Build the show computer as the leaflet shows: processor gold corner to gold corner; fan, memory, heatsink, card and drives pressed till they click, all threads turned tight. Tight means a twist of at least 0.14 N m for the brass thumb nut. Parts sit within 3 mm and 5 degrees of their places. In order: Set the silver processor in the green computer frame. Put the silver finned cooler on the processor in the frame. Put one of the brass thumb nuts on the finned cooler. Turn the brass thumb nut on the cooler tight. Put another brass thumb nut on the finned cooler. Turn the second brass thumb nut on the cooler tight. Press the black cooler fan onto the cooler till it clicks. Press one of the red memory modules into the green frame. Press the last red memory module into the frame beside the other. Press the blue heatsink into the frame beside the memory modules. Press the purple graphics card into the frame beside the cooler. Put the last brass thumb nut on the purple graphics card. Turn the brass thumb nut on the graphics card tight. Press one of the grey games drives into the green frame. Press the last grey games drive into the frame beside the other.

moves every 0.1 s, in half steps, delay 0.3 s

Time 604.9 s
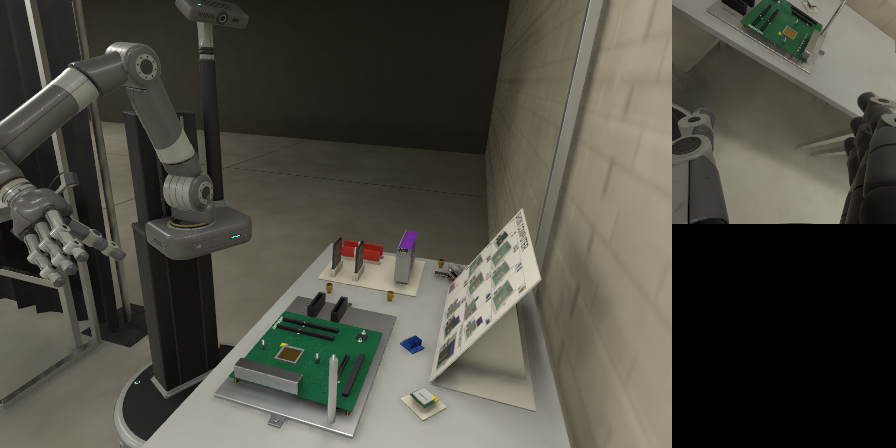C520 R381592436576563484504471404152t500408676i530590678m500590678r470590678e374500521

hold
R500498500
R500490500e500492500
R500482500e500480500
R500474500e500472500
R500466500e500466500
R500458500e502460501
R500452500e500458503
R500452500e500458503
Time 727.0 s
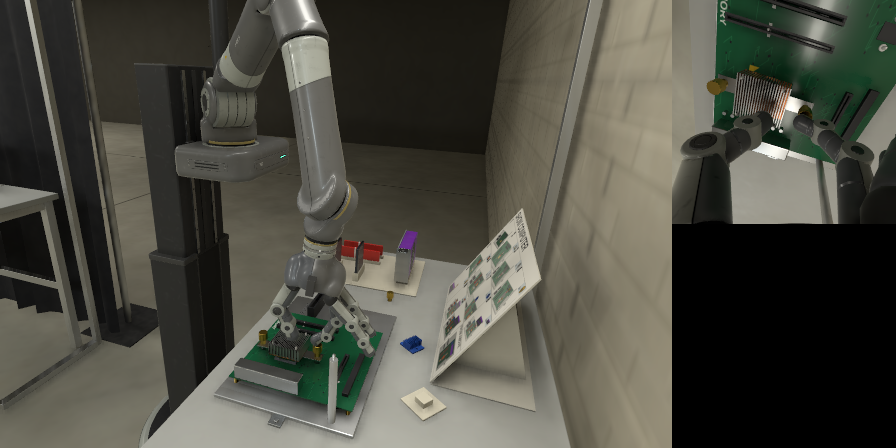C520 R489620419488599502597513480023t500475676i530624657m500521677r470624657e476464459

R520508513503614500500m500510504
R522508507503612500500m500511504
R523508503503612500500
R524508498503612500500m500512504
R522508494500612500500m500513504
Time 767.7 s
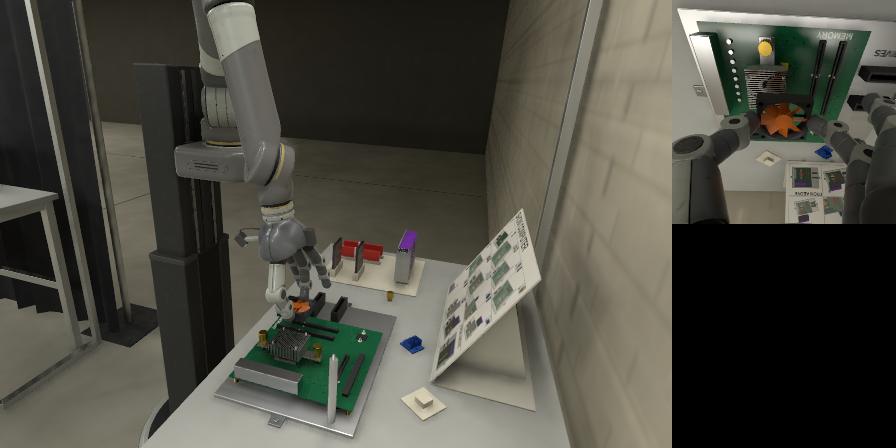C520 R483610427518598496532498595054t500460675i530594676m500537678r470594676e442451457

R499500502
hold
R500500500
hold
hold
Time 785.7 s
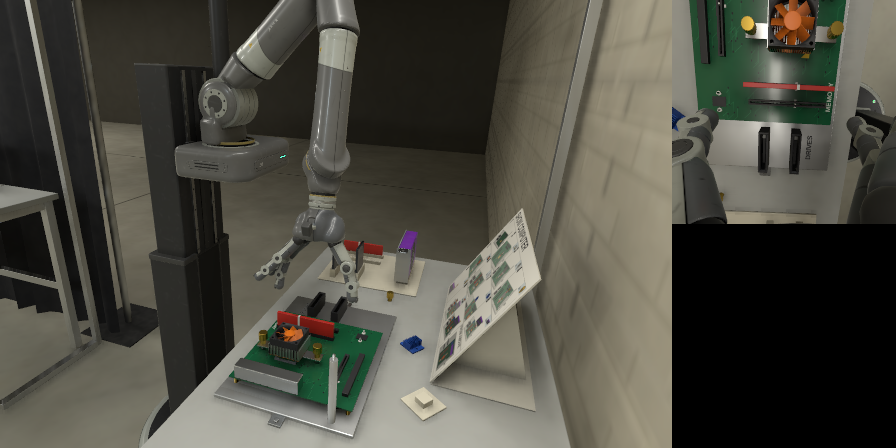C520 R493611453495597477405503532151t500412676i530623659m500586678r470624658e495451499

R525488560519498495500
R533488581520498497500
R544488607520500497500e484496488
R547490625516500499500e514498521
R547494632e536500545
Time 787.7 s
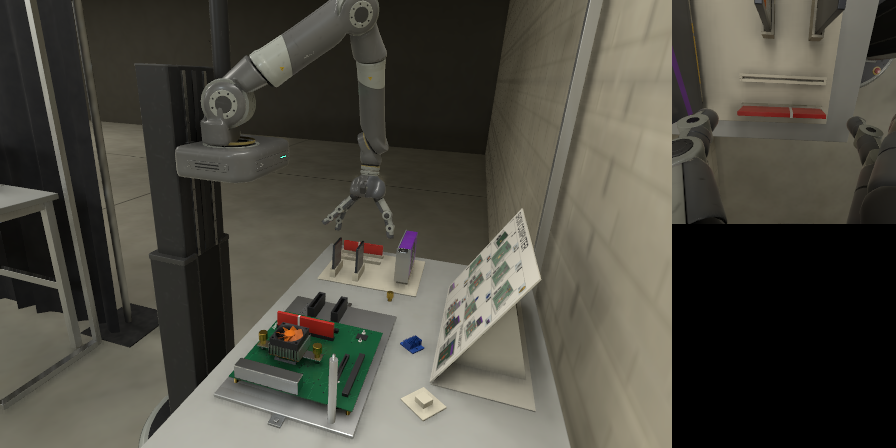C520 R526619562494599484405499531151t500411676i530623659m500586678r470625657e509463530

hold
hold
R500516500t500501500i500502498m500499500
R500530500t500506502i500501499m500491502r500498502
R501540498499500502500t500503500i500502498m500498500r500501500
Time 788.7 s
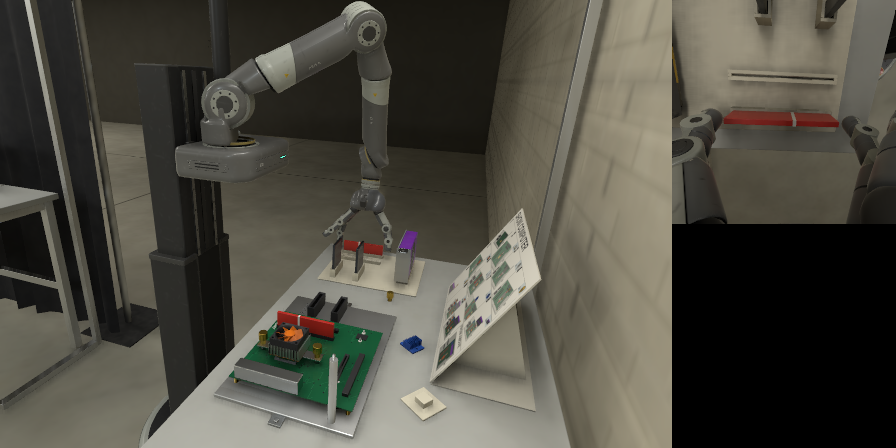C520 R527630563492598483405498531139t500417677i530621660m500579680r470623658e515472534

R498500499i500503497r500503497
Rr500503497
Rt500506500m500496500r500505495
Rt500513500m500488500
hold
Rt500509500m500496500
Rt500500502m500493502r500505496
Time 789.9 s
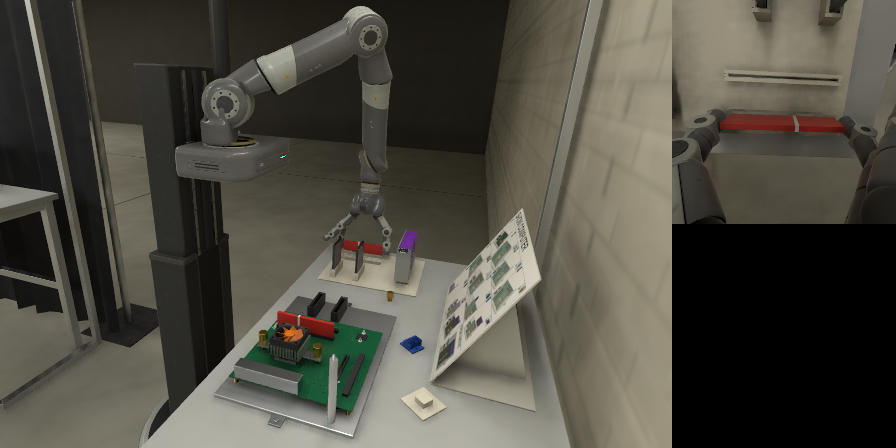C520 R527632563493598484405498531128t500421676i530620661m500573679r470620661e516475536

Ri500492505r500492505
Rt500529502i500492505m500454498r500492505
Ri500492505r500493504
R500498500i500492504r500493504
R500480500
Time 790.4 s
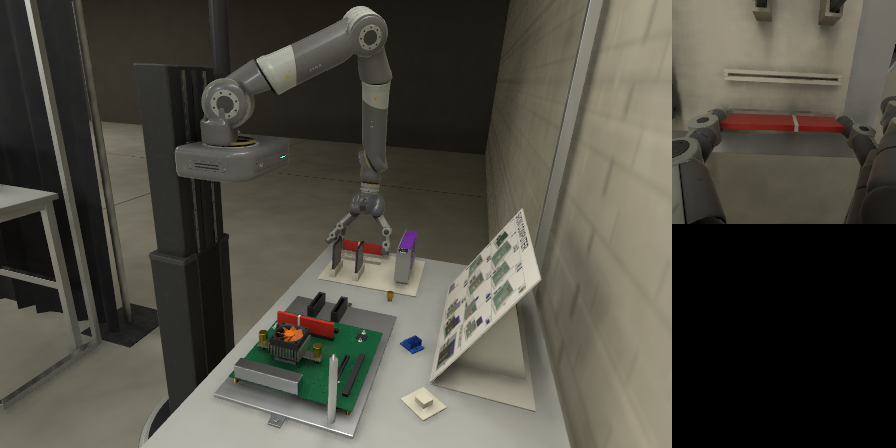C520 R527632563493598484405498531126t500423677i530609669m500572679r470610669e516475536

R500456497i500496502r500495502
R497426488502500497500i500495502
R495406471508498493500r500497501
R491402443513498487500r500496501
R484414412515500484500
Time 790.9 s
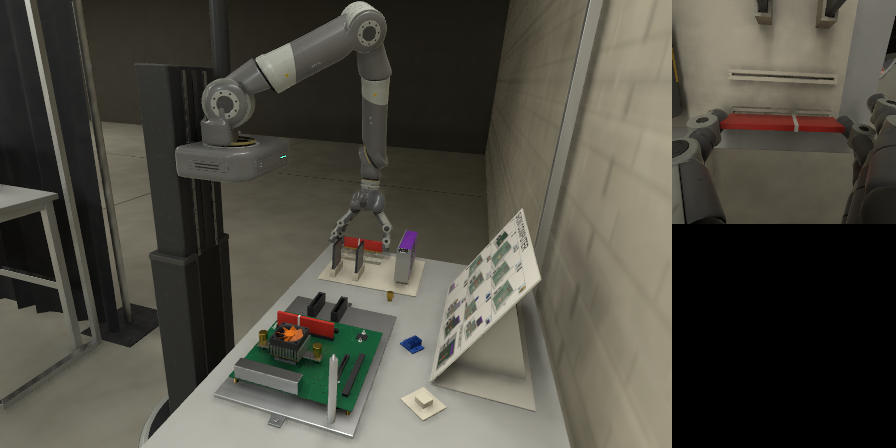C520 R527628563493598484405498531126t500423676i530599675m500572679r470600674e514471534

R478434392515500487500
R475454382513500490500
R477472389508500496500
R479484403506502502500
R479490406504502505500
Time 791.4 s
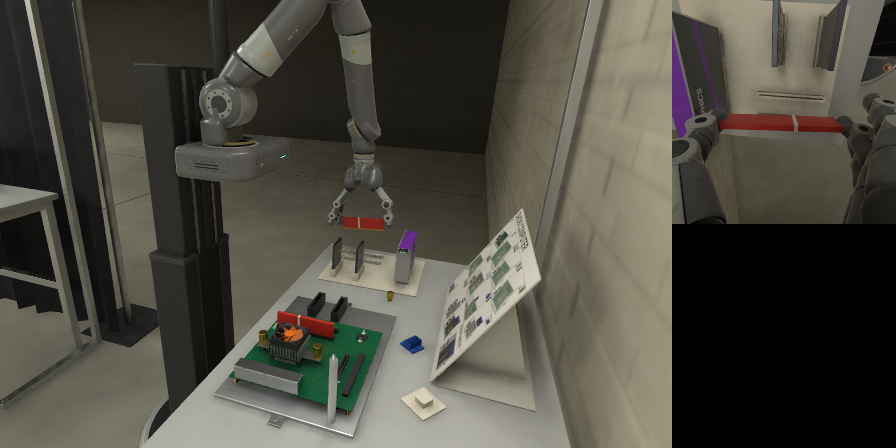C520 R523604545505600495405507530126t500423676i530594676m500572679r470594676e493446517

R474494396501500508500
R468500387499500507500
R465506379501500506500
R461512377499500504500
R459518377496502502500
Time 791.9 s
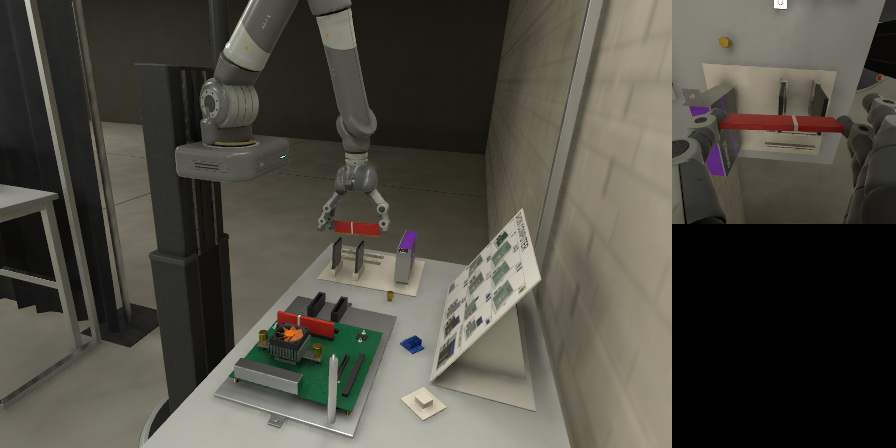C520 R517599516504600500405504530126t500423676i530594676m500572679r470594676e478440496

R455522379492502501500
R454528383489500501500
R452536385485500503500
R453542391484502505500
R459548403484502508500
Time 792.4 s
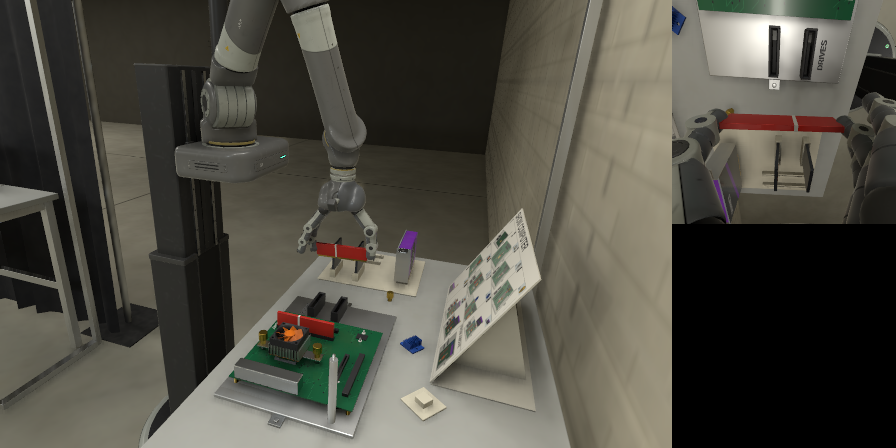C520 R505603482501600498405502531126t500423676i530594676m500572679r470594676e467443478

R467550422485500509500
R475550440491500508500e562542495
R485544463495502506500e551538496
R495534484e541532499
R499518494496500502500e525516504
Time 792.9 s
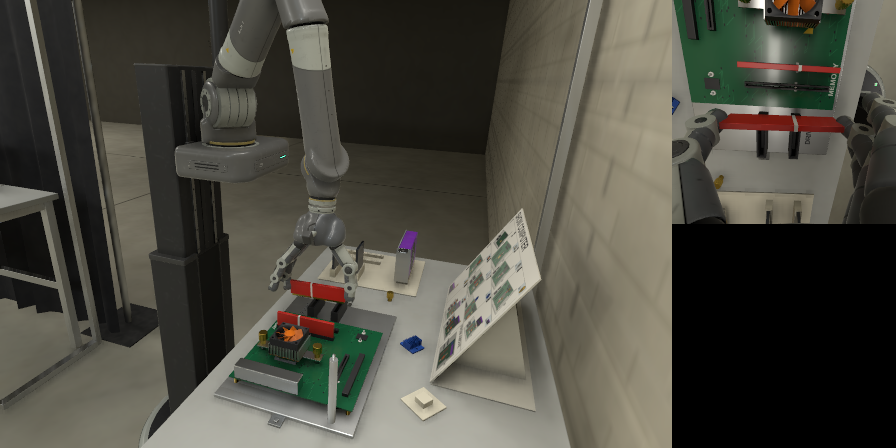C520 R492616455496599487405500531126t500423676i530594676m500572679r470594676e475451472

Re511504506
hold
hold
hold
hold
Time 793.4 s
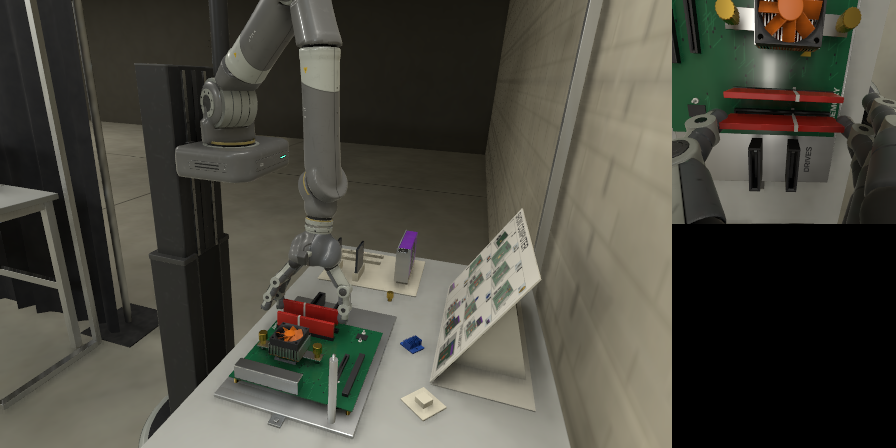C520 R490624449493599485405498531126t500423676i530594676m500572679r470594676e483458471

hold
Rt500535502m500447496
R499500502t500536502m500445495
R499504502500502500500
R500508500
R500510500
R500510500
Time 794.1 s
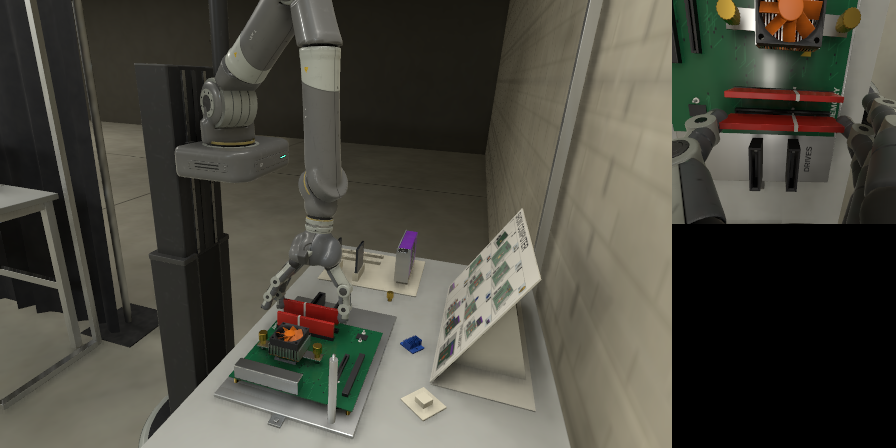C520 R490624449493598484405498531126t500423676i530594676m500572679r470594676e483458471

R498508499
R498508499
R500510500
R500512500
R502516501
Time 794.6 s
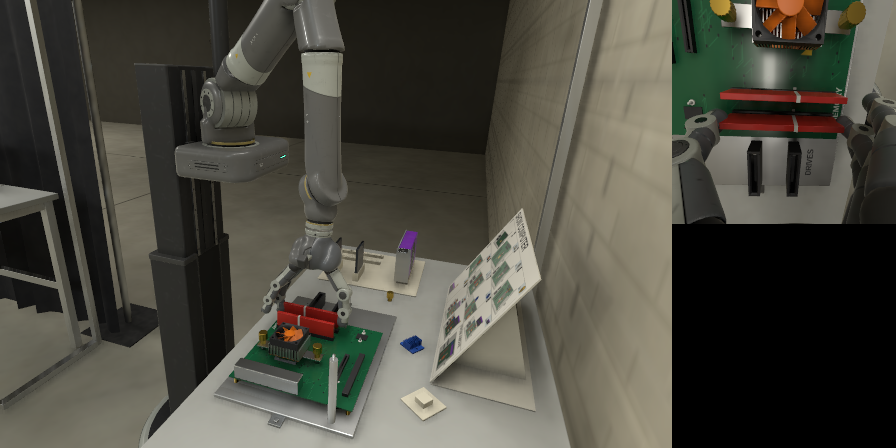C520 R490626449493598484405498532126t500423676i530594676m500572679r470594676e485460470

R502518501
R501520498
R501518498
R501514498
hold
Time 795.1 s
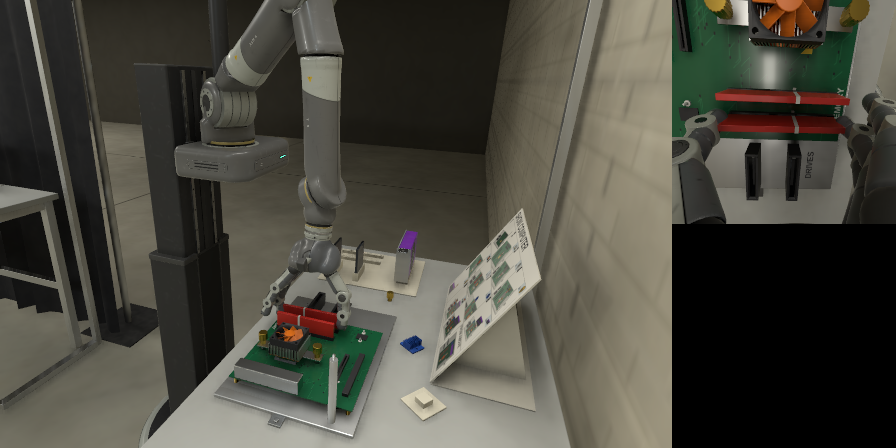C520 R489628450493598484405498532126t500423676i530594676m500572679r470594676e485462468

R500508500
hold
hold
R500504500t500518502m500471501
R502498501t500501500m500500501
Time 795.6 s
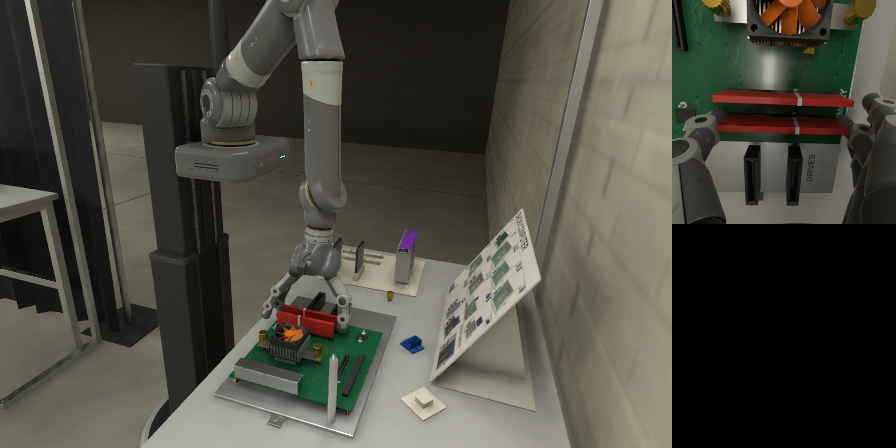C520 R490630450492598484405498532126t500423676i530594676m500572679r470594676e485463467

Rt500498500m500501500
Rt500497500m500502500
Rt500497500m500502500
Rt500492501i500509496m500510500r500509496
Rt500491501i500517491m500512500r500519490
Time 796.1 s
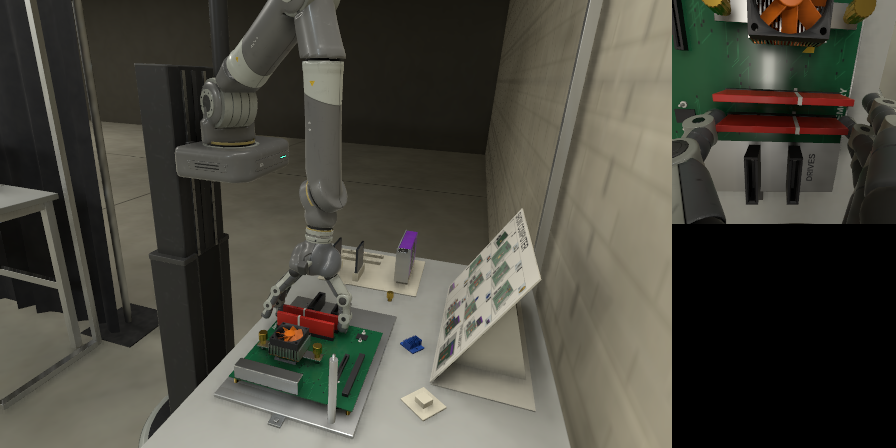C520 R490629450492598484405498532131t500420676i530594676m500575679r470594676e486463468

Rt500494500i500517490r500518490
Ri500516489r500516490
R500498500t500504500i500516488m500496500r500515489
R500486500t500511500m500489500
R500472500m500489500
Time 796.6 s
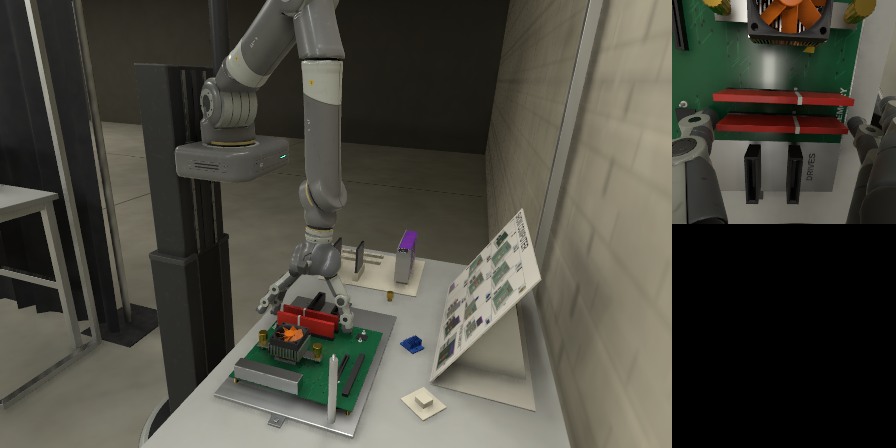C520 R490629450493598484405498532152t500411676i530611668m500587678r470612667e485463467

R500458500t500508499m500490499e483462525
R506452499t500505499m500490499e458458505
R516458495501506498500t500499500m500500501
R532472494504512498500t500505502i500497503m500487502r500498501
R556484493505518496500t500515502i500493506m500474501r500495504
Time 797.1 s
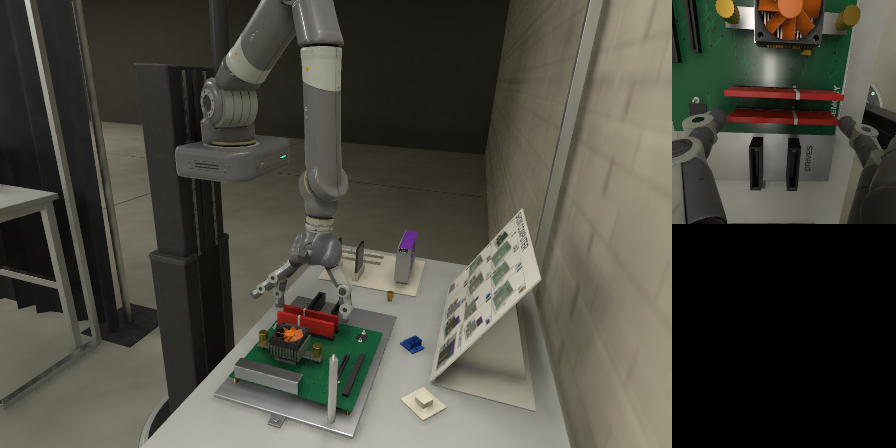C520 R490622450493598484405498532129t500422676i530624657m500574678r470624657e484458472

R575494492506524495500t500506499i500501499m500494499r500501499
R586504490508528493500t500508498i500503497m500497498
R591512490508528493500t500505498m500494498
R593518488506528495500t500507499m500490499
R593520488508530496500t500510500m500488500
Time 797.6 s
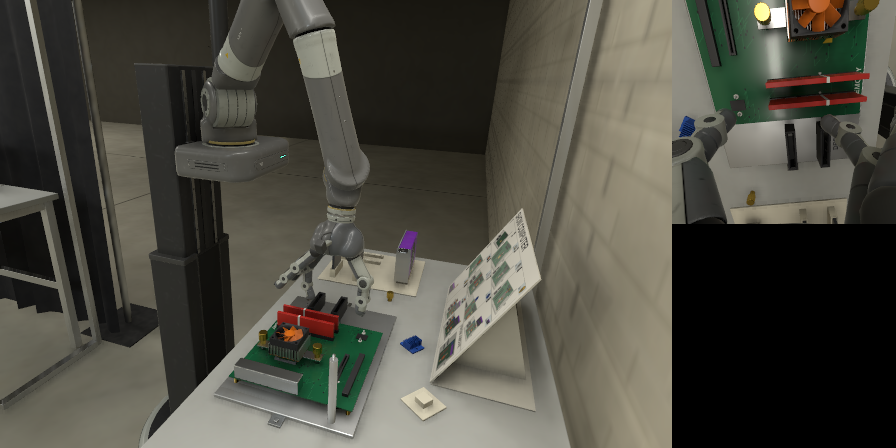C520 R504616448494599489412500547102t500431677i530622660m500557679r470623659e474455466

R590520489508530496500t500512500m500488500
R585522488506528495500t500510500m500488500
R577522492506524495500t500509500m500488500
R568520494505520496500t500509500m500490500
R555516492502516497500t500511500m500495500
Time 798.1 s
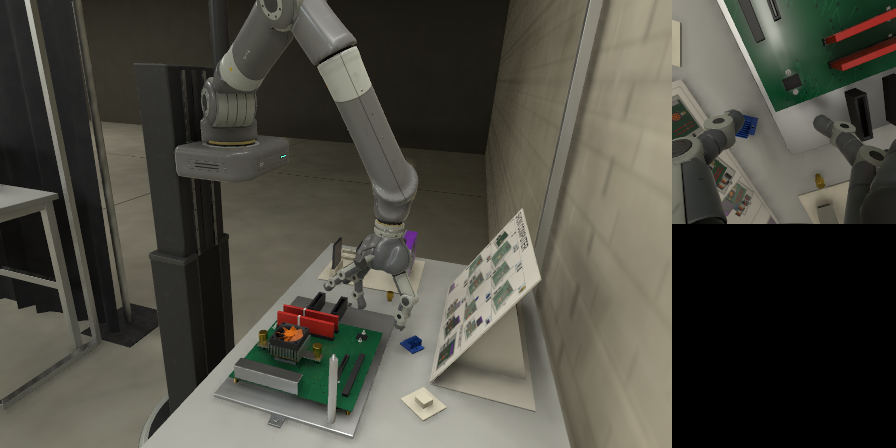C520 R530621445495600498429498570077t500443676i530625657m500543678r470624657e479468457

R543512493502514497500t500512500m500496500
R531510496502510497500t500512500
R520508497501506498500t500512500
R511502499t500507498i500497503m500488497r500497502
Rt500503500i500500501m500500501r500500499
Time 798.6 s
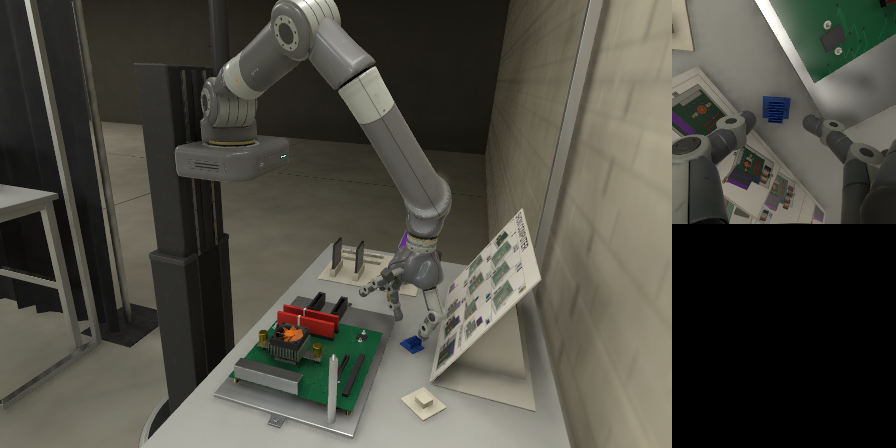C520 R546626443497600503442496582051t500457676i530625657m500532678r470624657e485480454

Rt500505499i500499501m500496499r500501500
Rt500502500i500501499m500505501r500503498
Rt500501500
Rm500504501
R499502502t500503501m500498501
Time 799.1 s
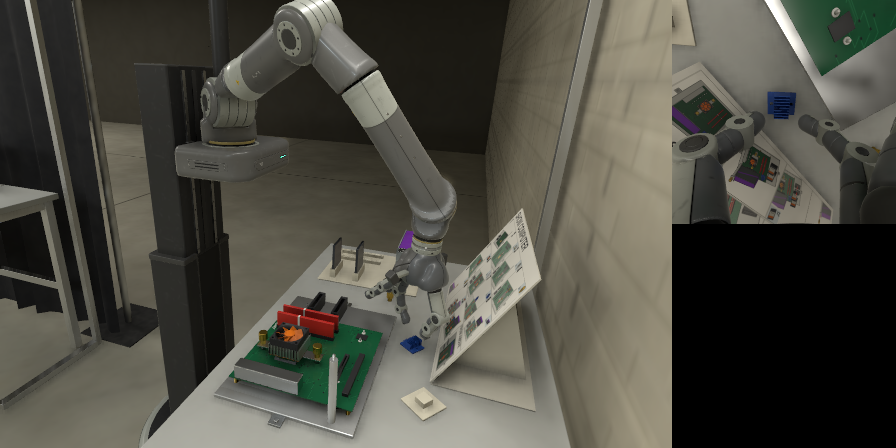C520 R548627442498600504444496583036t500467675i530623659m500526677r470624657e487482454

R499514502t500502500i500502498m500496499r500499501
R500526500500502500500t500508498i500499501m500486496r500496503
R500534500t500502499i500502498m500497499r500499500
R498536499t500508498i500500499m500490497r500498501
R497530500t500499501i500503497m500506502r500503498
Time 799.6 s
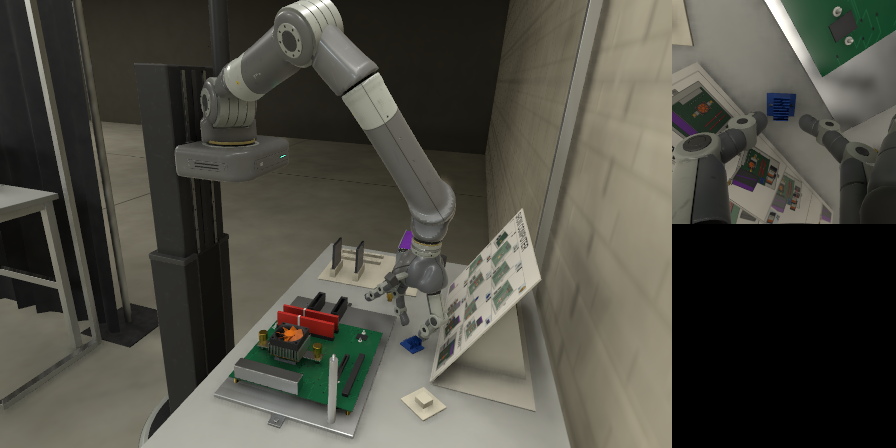C520 R547629443498600504444496583034t500469676i530622659m500526678r470625657e487483454

R500520500i500505496
R502510501i500503497
Ri500504496
Ri500502498
hold
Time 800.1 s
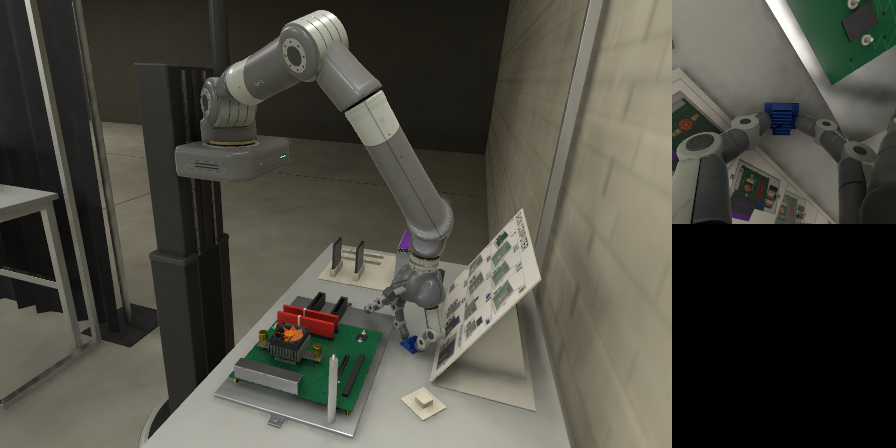C520 R547637443498600504444496583029t500472675i530623659m500525677r470625657e489489453

Rt500503500m500497500
Rt500504500m500496500
Rt500504500
Rt500504500m500496500
Rt500504500m500496500
Rt500504500m500496500
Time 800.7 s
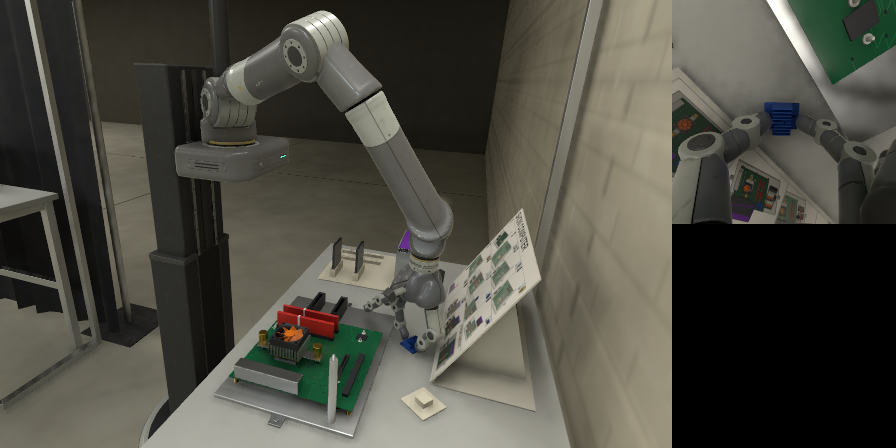C520 R547637443498600504444496583026t500474676i530625657m500523678r470625657e490489453

Rt500502500i500499501m500496499
Rt500509497i500494505m500485495r500497503
Rt500515493i500493506m500475489r500493506
Rt500517492i500492506m500474488r500492507
Rt500519493i500492506m500473488r500492506
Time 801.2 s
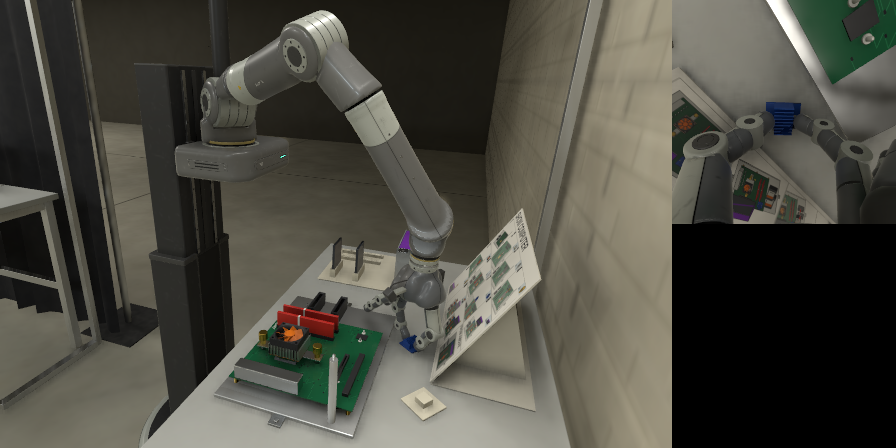C520 R547636443498600504444496583021t500477676i530624657m500521678r470625657e489489453

Rt500518493i500492506r500492506
Ri500492505r500492506
Ri500492505r500492505
Ri500492505r500493505
R500496500i500492505
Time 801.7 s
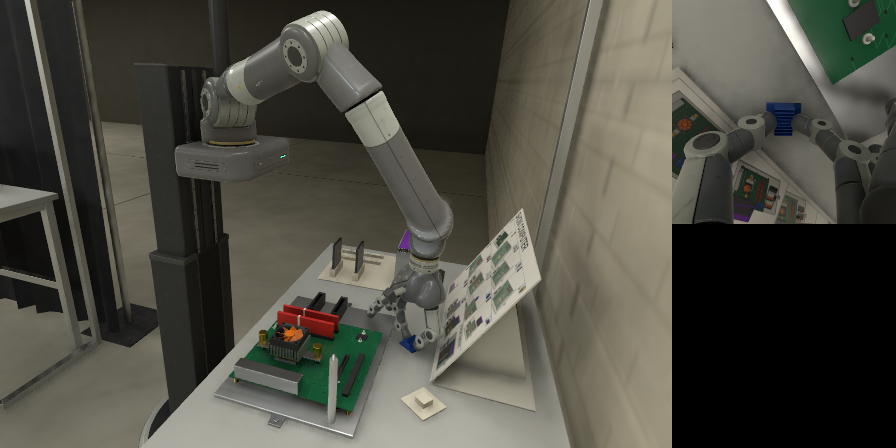C520 R547637443498600504444496583016t500479675i530612667m500518677r470613666e490489453

R498482499i500492505r500496502
R494464501500504500500i500492504r500501499
R477454500498520499500
R457452497496538495500r500498501
R438454495496556495500i500498501
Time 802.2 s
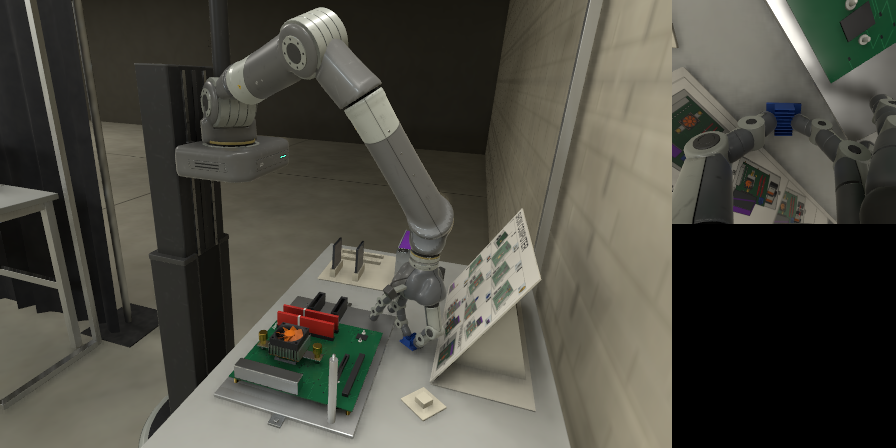C520 R547634442498600503445496583016t500479675i530600674m500518677r470604673e489488453

R425458493498568496500
R425468493501570498500r500497502
R428480495506566502500
R438500495506556505500
R451516495506544505500r500500499
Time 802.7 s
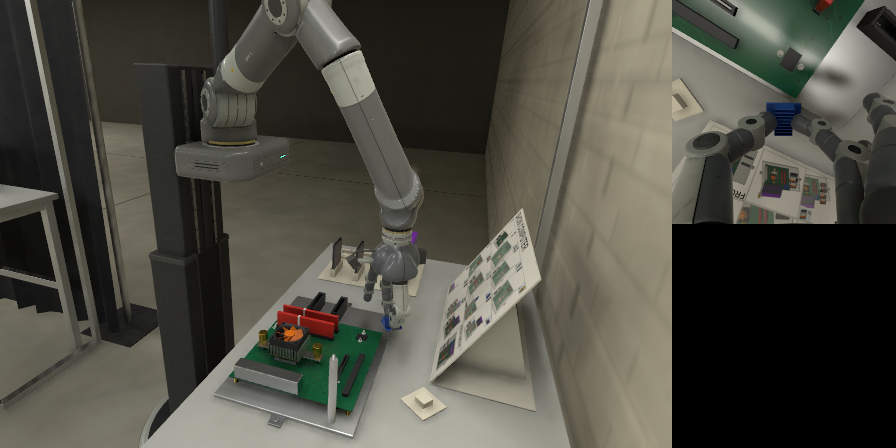C520 R532622441503600500489500599016t500479675i530595676m500518677r470603673e481471457

R471524495505528504500
R486526499503512502500r500500499
R494518501r500496502
R500506500499500502500r500494503
hold
